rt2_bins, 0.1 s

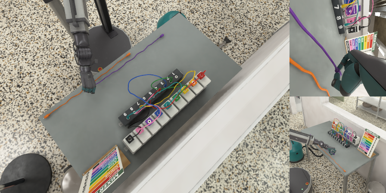R 574 -345 42, 4 -63 -78, 100 0 5, 0, tips 17 35 105, 19 58 104, 7 33 70, -8 28 65, -17 30 56. Base. Camera 1008 -258 948, -20 18 -96, 61 79 2

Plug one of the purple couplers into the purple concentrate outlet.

0 137 130 149 135 114 119 254 128 126 129 127 130 129 128 128 128 128 128 128 128 128 128 128 128 128
